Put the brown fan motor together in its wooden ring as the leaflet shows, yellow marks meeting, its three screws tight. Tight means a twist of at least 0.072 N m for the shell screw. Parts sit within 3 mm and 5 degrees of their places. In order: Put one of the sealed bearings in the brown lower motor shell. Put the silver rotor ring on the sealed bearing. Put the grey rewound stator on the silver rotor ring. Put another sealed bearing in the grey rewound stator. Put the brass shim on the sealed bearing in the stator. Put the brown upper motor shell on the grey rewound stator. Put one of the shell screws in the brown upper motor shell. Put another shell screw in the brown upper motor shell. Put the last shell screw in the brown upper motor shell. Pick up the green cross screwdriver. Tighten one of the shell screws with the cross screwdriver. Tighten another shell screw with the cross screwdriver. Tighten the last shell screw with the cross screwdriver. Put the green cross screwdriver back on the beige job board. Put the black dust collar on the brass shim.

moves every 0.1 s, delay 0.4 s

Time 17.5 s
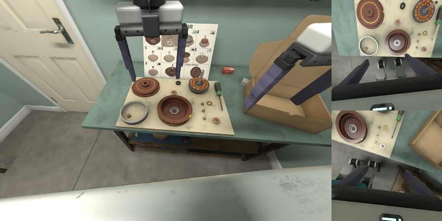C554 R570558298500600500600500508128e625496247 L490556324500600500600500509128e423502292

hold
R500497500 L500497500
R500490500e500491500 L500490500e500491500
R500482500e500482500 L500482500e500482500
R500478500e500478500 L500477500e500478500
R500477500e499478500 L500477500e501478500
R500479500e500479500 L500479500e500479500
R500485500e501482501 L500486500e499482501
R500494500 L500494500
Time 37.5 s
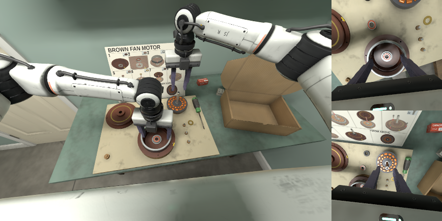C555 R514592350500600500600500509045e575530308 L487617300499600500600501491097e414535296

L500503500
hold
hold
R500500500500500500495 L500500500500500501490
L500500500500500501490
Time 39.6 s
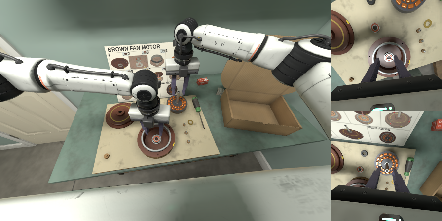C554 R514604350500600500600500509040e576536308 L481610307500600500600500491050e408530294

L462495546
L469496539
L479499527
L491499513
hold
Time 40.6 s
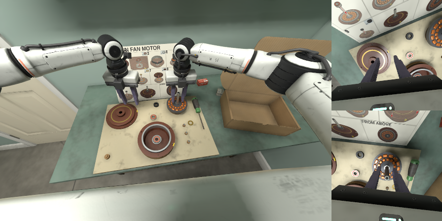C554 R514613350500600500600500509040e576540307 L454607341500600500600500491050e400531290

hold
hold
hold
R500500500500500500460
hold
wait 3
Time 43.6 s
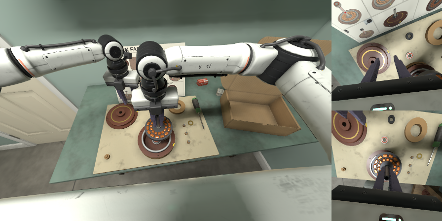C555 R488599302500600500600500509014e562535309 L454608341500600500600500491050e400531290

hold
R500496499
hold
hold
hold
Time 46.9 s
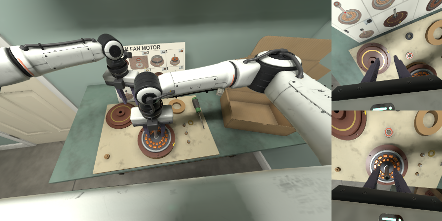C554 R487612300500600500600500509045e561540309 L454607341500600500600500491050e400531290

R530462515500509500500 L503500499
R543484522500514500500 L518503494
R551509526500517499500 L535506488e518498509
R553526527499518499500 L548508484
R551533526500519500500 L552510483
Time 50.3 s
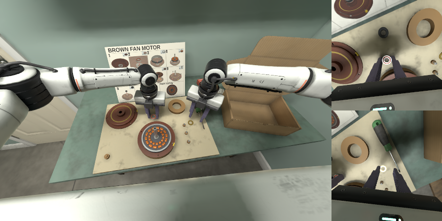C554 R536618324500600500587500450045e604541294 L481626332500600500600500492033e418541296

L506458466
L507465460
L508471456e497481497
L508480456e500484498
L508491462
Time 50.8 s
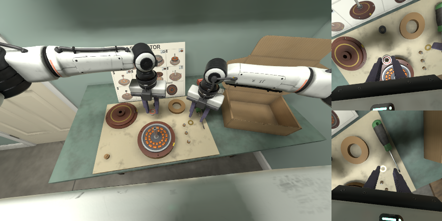C554 R536617324500600500587500450045e604541294 L482605326500600501600500492033e414529296

L506499473
L503501486
L501501495
hold
hold
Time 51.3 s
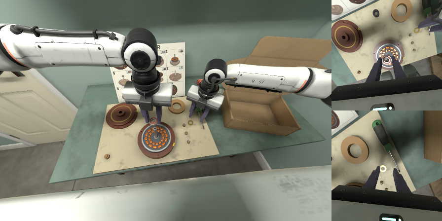C554 R536618324500600500587500450045e604541294 L486592304500600501600501492033e412520294

hold
L500504500
L500509500500501499500
L500511500
L500513500500500500500
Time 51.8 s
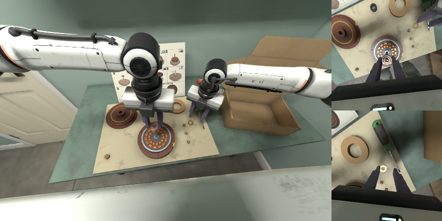C554 R536618324500600500587500450045e604541294 L487592300500600500600500492033e412521294

L501522500
L500531500
L500534500
L500533500e504516502
L500524500e501510501
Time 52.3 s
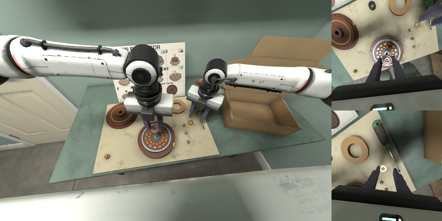C554 R536618324500600500587500450045e604541294 L487600300500600500600500491033e412525295

L500513500e502504500
L500506500e499502500
Le500501500
hold
R500500500
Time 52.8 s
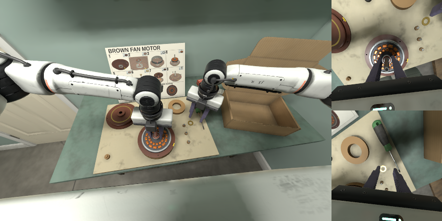C554 R536618324500600500587500450045e604541294 L487615300500600500600500491033e413532296

L500500500500500500527
hold
hold
hold
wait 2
R499501500 L500497500
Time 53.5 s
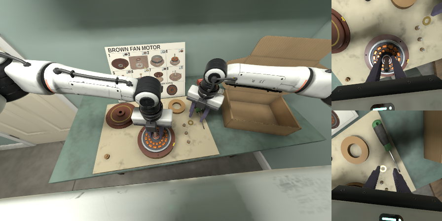C554 R536617324500600500587500450045e604541294 L487615300500600500600500491033e413532296

R492504499 L500482500
R486508497 L499464501
R489516497 L494453505
R495523499 L486452510
R498521500 L472470520
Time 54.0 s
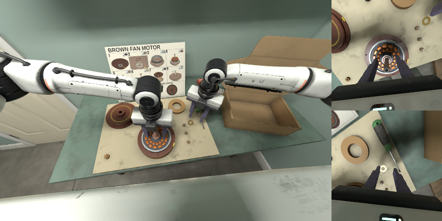C554 R535618324500600500587500450045e604541294 L487613300500600500600500491060e413532296

R499514500 L458492531
R500507500 L452509535e469504484
R500502500 L453519534
L455523533
L455526532
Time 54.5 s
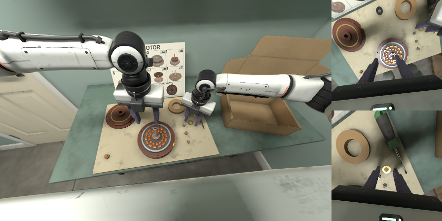C554 R531628324500600500587500450045e599546296 L475593309501600500600499491060e402523290

L455526532
L456525532
L463521528
L471517521
L484509512
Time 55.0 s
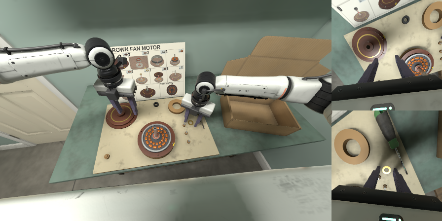C554 R531628323500600500587500450045e600546296 L449606327501600500600499491060e389530283

L495502504
hold
hold
L500500500
hold
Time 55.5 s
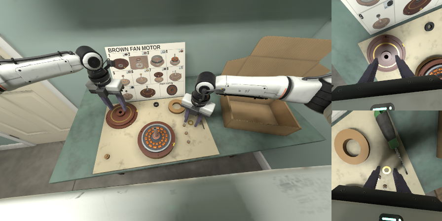C555 R531628323500600500587500450045e600546296 L437613337501600500600499491060e387534281

hold
R500501501
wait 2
R500501501500501500460
R500501501500501500460
R500501501500500500460
hold
R500501500500500500465
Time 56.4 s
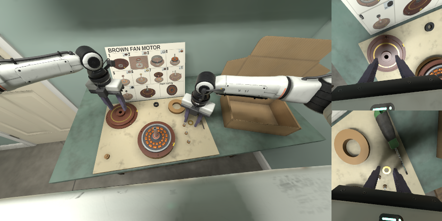C554 R531628324500600500587500450045e599546296 L437613337500600500600500491060e387534281

hold
R499494499
R497481498
R489470494
R476467486
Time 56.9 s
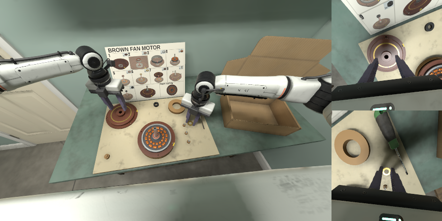C554 R531628324500600500586500450027e599546296 L437613337500600500600500491060e387534281

R465467481
R461467479
R459467478
R459468477
R458469477e461481514
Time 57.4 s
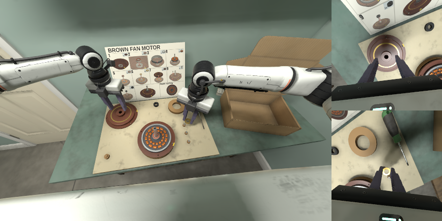C554 R521613318500600500586500450027e594541300 L437613337500600500600500491060e387534281

R457472476e458481512 Le501496502
R460480477e459491508
R465492481e465497505
R475500487
R487501494
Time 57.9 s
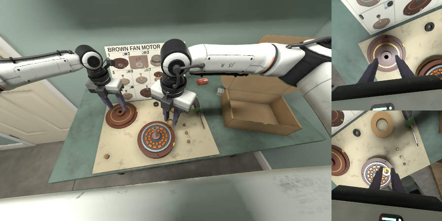C555 R498595306501600500586499450027e573532308 L437613337500600500600500491060e387533281

R496501498
hold
hold
hold
R502502502
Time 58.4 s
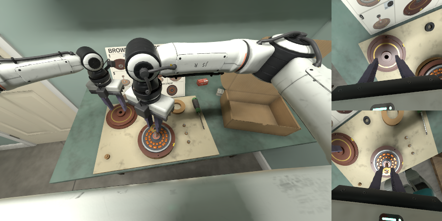C554 R487595300501600500586499450027e561532310 L437614337500600500600500491060e388533281

R503505503
R502508502
R501511501
R500518501
R500525500
R500530500
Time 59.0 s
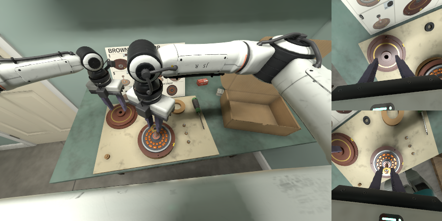C554 R487596301500600500586500450027e562533310 L437614337500600500600500491060e387533281

R500532500
R500524500
R499514500
R500506500
hold
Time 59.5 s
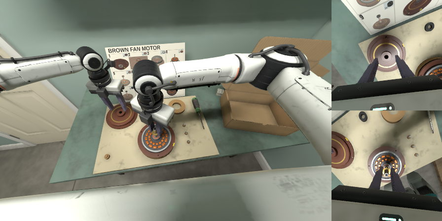C554 R488607301500600500586499450027e562539309 L437614337500600500600500491060e387533281

hold
R500500500500499500513
hold
hold
hold
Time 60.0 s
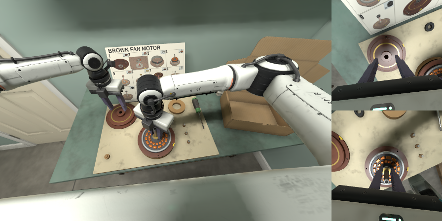C554 R488615301500600500586500450027e562543309 L437614337500600500600500491060e387533281

hold
hold
hold
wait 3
R500491500 L500507500
R500475500 L499518500
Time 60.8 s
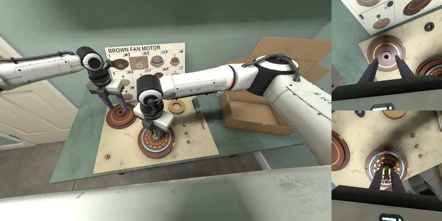C554 R488615301500600500587500451040e562543309 L437614337500600500600500491060e387533281

R503460500 L499523500
R508452500500499500500 L499520500
R523461499500494500500 L500512500500500500500
R542483497500488500500 L501505500
R552505497500485499500
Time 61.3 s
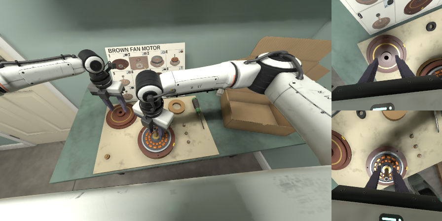C554 R488609301500600500587500451040e562540309 L436617337500600500600500491060e388535281

R552521498500483499500
R550530498499481499500
R549533497499482499500
R548533497500483499500
R547532497500483499500
